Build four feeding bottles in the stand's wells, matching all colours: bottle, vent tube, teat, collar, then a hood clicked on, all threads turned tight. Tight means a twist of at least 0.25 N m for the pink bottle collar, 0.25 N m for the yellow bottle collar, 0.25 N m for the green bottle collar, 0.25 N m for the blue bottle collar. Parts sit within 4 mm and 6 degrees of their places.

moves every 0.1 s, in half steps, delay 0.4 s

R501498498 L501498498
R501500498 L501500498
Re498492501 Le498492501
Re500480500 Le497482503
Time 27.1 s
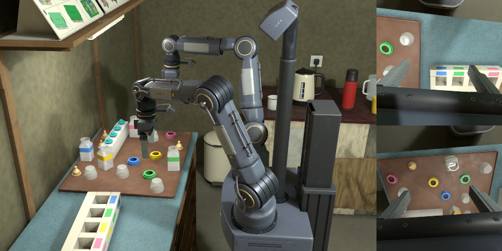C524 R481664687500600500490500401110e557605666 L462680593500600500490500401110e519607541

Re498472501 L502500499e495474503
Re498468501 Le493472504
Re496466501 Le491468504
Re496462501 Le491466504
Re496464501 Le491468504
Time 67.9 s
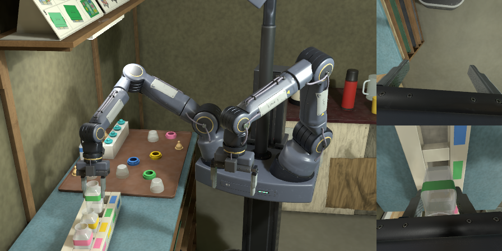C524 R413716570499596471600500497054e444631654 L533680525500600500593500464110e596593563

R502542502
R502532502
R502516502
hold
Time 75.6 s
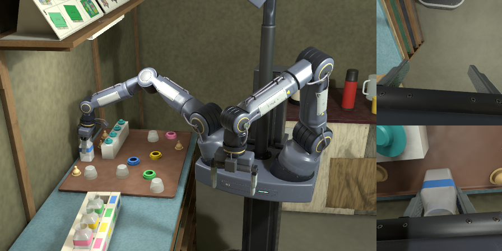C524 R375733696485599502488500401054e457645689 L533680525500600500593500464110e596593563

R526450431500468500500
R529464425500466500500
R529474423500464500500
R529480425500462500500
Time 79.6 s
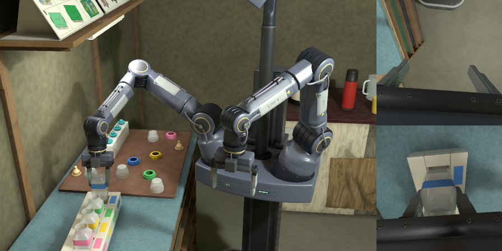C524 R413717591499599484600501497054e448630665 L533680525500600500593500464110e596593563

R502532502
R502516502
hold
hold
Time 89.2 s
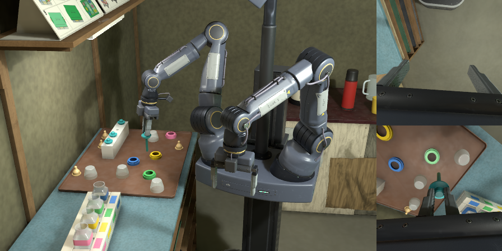C524 R454690645486599494547501412017e526593672 L533680525500600500593500464110e595593563

R497490387
R489490386
R479490386
R471492391
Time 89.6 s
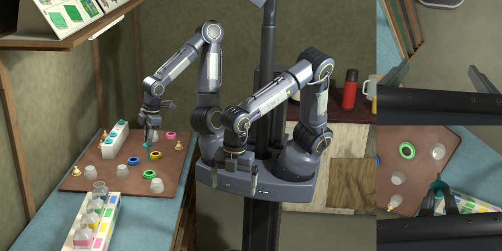C524 R458689625486599494547501412017e519590668 L533680525500600500593500464110e595593563

R463492392
R456492393
R449492401
R443492405
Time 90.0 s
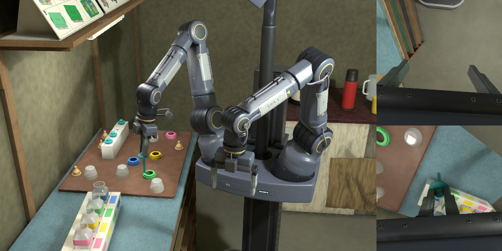C524 R455688598486599494547501412017e503588657 L533680525500600500593500464110e595593563

R439494406
R438494410
R438494410
R438492408
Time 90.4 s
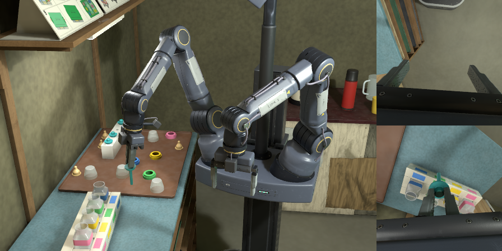C524 R446687578486599494547501412017e487590641 L533680525500600500593500464110e595593563

R438494410
R438496410
R436500411
R438508412
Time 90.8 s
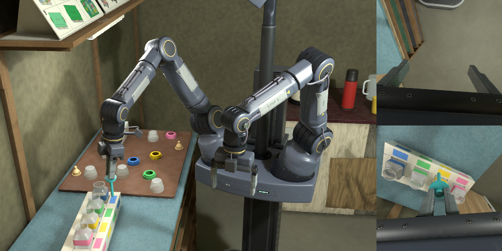C524 R432686558487599493547500412017e475596625 L533680525500600500593500464110e596593563

R451520431
R472532460
R489528483
R497512496
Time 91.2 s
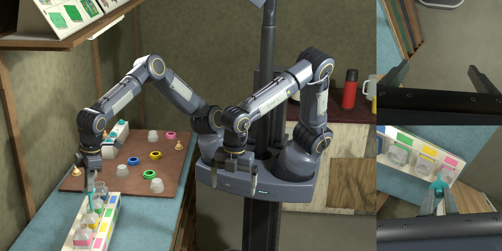C524 R416686536487599493547500412017e466607607 L533680525500600500593500464110e596593563

hold
hold
hold
hold
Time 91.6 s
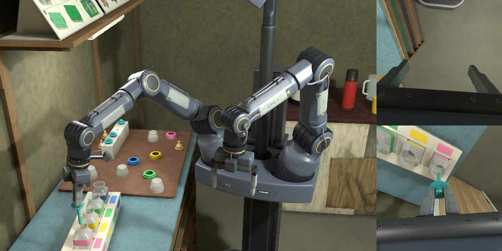C524 R411692528486599493547500412017e461618596 L533680525500600500593500464110e596593563

R504498501
R507498503
hold
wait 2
R502514502
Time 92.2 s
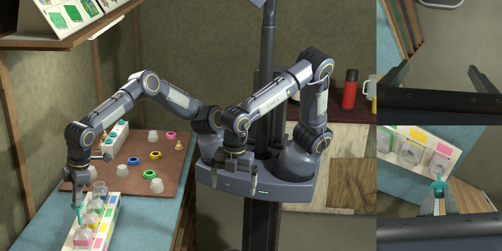C524 R411692528486599493547500412017e461618596 L533680525500600500593500464110e596593563

R505534503
R505560503
R503572504
R503566504
R502550502
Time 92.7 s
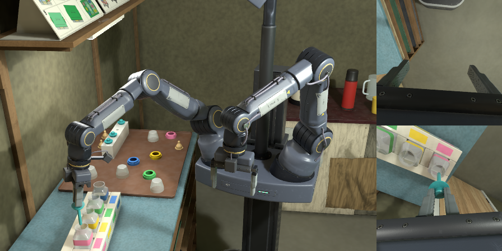C524 R411693528486599493547500412017e461618596 L533680525500600500593500464110e596593563

R504534501
R504522501
R502508500
hold
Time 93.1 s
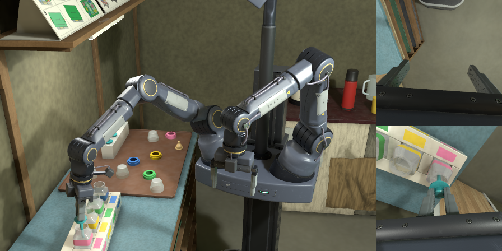C524 R411708528486599493547500412017e459622594 L533680525500600500593500464110e596593563

hold
R502498502500500498519
hold
hold
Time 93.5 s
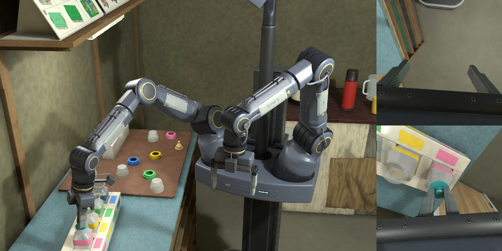C524 R411713528486599493547500412017e458624593 L533680525500600500593500464110e596593563

hold
hold
hold
R502494502
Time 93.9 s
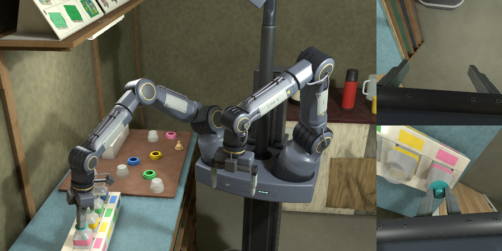C524 R411713528487599493547500412029e458624593 L533680525500600500593500464110e596593563

R501476510
R501458522
R498458557e500460551
R498476593
R495488614
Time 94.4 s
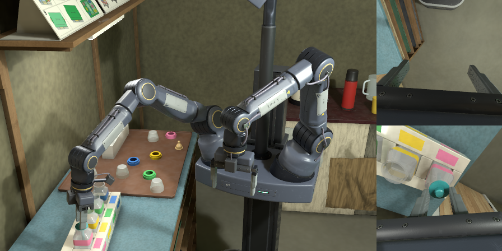C524 R411713528487599493547500412036e458624593 L533680525500600500593500464110e596593563

R497496612502500498500
R495500614503500495500
R495500616
R497500616502500498500
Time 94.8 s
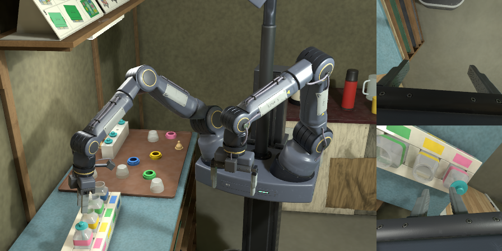C524 R410706543487599493547500412036e459616604 L533680525500600500593500464110e596593563

R497500616502500498500
R497500612501500496500
R495502614
R495502616502500498500
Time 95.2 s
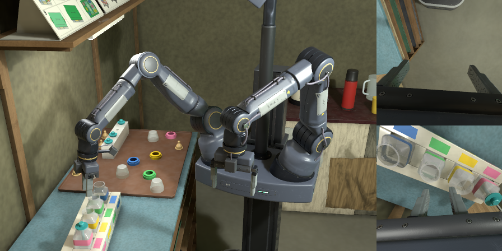C524 R409706567489599494547500412036e460608618 L533680525500600500593500464110e596593563

R495500616504500497500
R495500616
R497502614501500496500
R497502616
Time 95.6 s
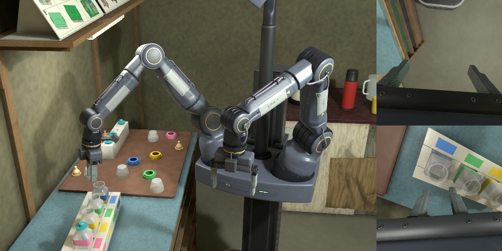C524 R408707592491599494547499412036e464603631 L533680525500600500593500464110e596593563

R495500614502500498500
R495500614504500497500
R497502612
R497502614502500498500
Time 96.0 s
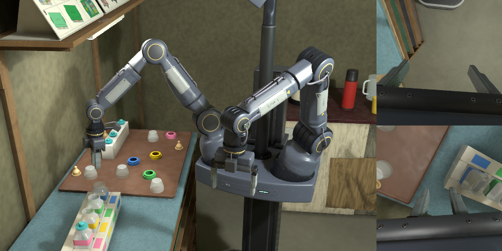C524 R406708614493600496547500412036e467600639 L533680525500600500593500464110e595593563

R495500616502500498500e493512531
R495500614502500498500e489516534
R497502614502500498500
R497502616502500498500
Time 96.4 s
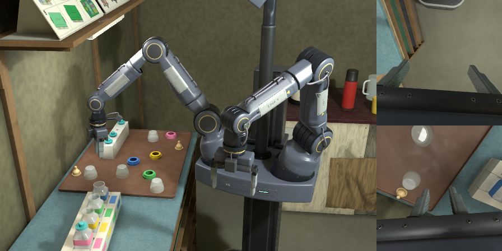C524 R405708641495600497547500412036e468600644 L533680525500600500593500464110e595593563

R495502616504500497500
R495502614
R497504614502502498500
R497510614
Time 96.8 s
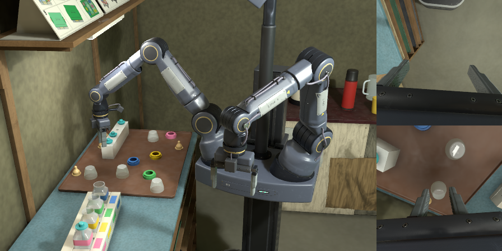C524 R404709665497600498547499412036e467603651 L533680525500600500593500464110e595593563

R496516606502500498500
R498528577
R500532542
R503522518
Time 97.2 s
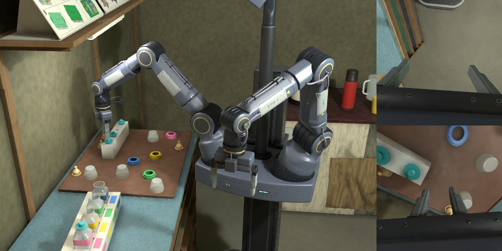C524 R402710687499600499547500412036e462609659 L533680525500600500593500464110e595593563

hold
hold
hold
hold
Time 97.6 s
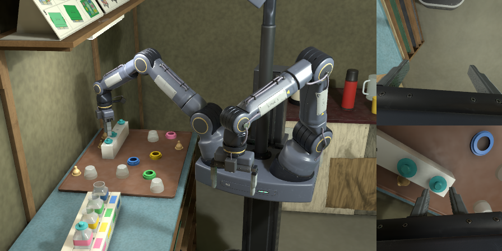C524 R401716704501600500547499412036e458617667 L533680526500600500593500464110e596593563

hold
R500498500
R500498498
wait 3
R502518502
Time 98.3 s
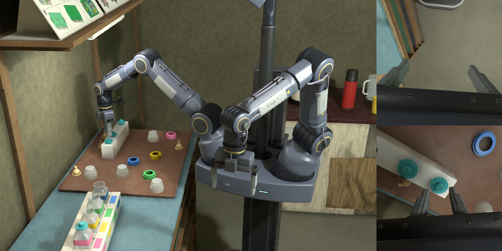C524 R401717704500600500547500412036e458618667 L533680525500600500593500464110e596593563

R500534502
R500538500
R502530500
R504516501
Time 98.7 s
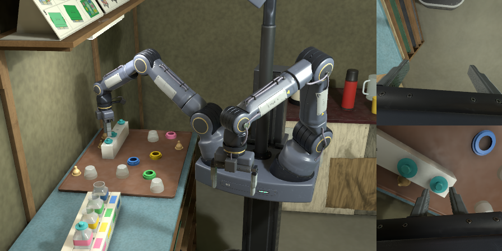C524 R401717704500600500547500412036e457618667 L533680525500600500593500464110e595593563

R502504502
hold
hold
R502498500500500502478
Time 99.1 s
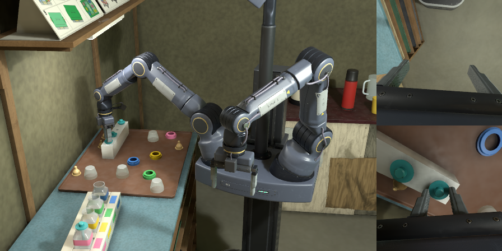C524 R401725704500600500547500412036e455622668 L533680525500600500593500464110e595593563

hold
R502498502500500500500
R502498502
hold
hold
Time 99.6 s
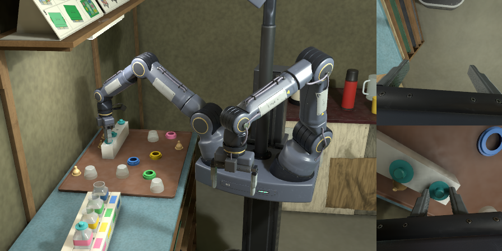C524 R401725704500600500547500412036e455622668 L533680525500600500593500464110e596593563

hold
R502496500
R502488500
R502468500
R502446502
R502418502
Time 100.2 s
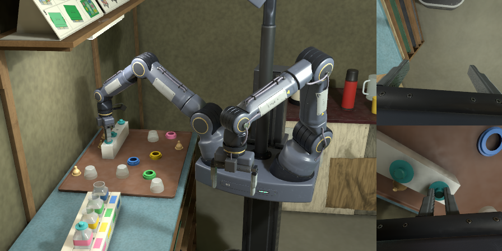C524 R401725704500600500547500412017e455622668 L533680525500600500593500464110e596593563

R503402495
R505408465
R507432428
R509458401
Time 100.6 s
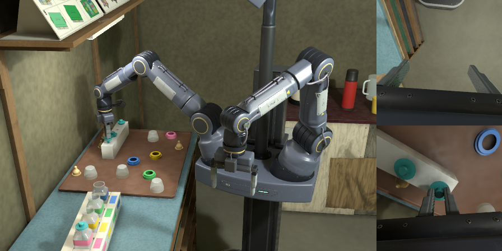C524 R401720704500600500547500412017e457619667 L533680525500600500593500464110e596593563

R510472391
R512482389
R510484389
R511484387
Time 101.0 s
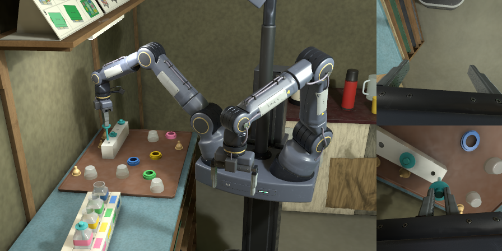C524 R401702699500600500547500412017e463609661 L533680526500600500593500464110e596593563

R510484389
R510484393
R510484389
R510484391e511492490
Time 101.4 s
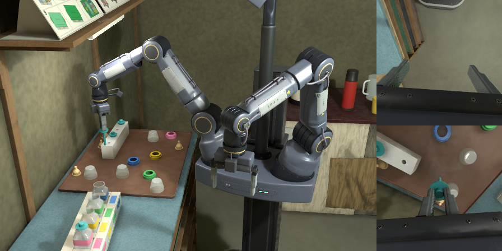C524 R403696673500600500547500412017e469601651 L533680525500600500593500464110e595593563

R512484389
R512484391
R510484391
R510486389
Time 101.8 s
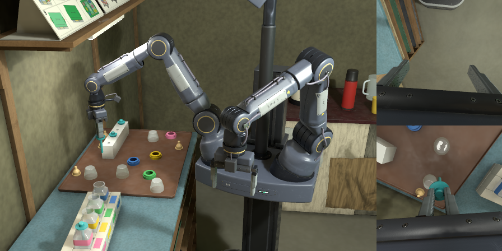C524 R405693649500600500547501412017e474597646 L533680525500600500593500464110e595593563

R512486389
R510484391
R512482389
R510484391
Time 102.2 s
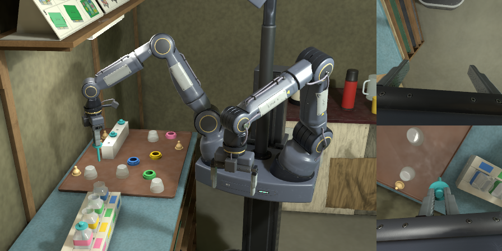C524 R407690625500600500547500412017e474596643 L533680525500600500593500464110e595593563

R510486389
R512486391
R512488391
R510492391
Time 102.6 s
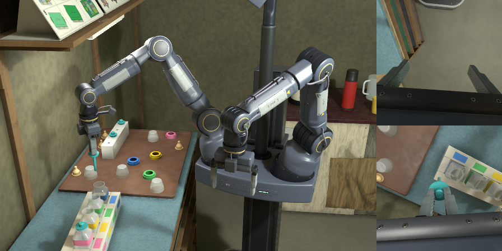C524 R408687601500600500547500412017e470598638 L533680525500600500593500464110e596593563

R511498387e466540438
R510510391
R510522403
R509534436
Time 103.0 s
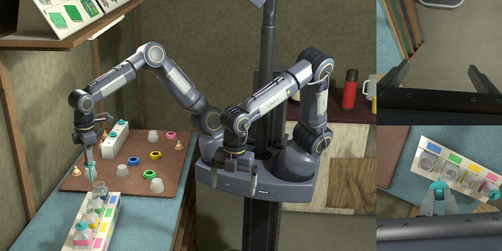C524 R410685579500600500547500412017e464603628 L533680525500600500593500464110e596593563

R506540471
R503526493
R502508500
hold
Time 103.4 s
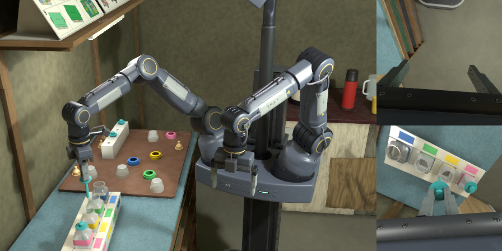C524 R412687553500600501547500412017e458611614 L533680525500600500593500464110e596593563

hold
hold
hold
hold
